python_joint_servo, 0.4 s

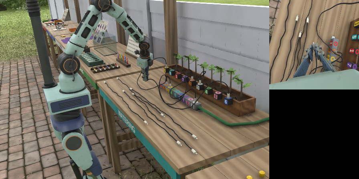R joints -1 33 4 110 38 34 33, 527 144 989, 13 38 -91, 84 44 30, 10. Torso joints 441. Base. Camera -160 -1485 1595, 32 87 -36, 92 -38 -9
arm.servo_j([-0.023, 0.568, 0.069, 1.920, 0.657, 0.588, 0.582])
arm.gripper.move(0.010)
torso.move(0.441)
base.move(0.000, 0.000, 0.000)

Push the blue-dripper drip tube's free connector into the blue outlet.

arm.servo_j([-0.054, 0.464, 0.008, 1.956, 0.488, 0.524, 0.483])
arm.gripper.move(0.000)
